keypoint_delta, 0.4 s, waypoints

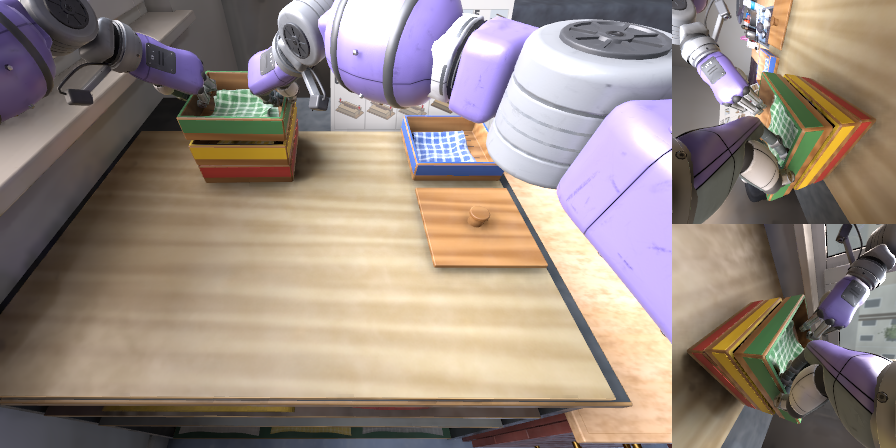R -97 277 550, 16 71 68, -99 10 13, 2, tips 16 38 124, 23 55 125, 8 56 125, -10 43 55. L -274 274 550, -18 71 68, -98 -14 -11, 2, tips 17 -39 124, 25 -56 125, 2 -56 125, -11 -43 56. Base. Head 0 50. Camera 435, 0 77 64, 100 0 0

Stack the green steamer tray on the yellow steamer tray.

R501506500496501500505500499t503532484i497481491m498487494r500499500 L501505500503501501494500500t502469484i496516493m503514493r500500500 E500500
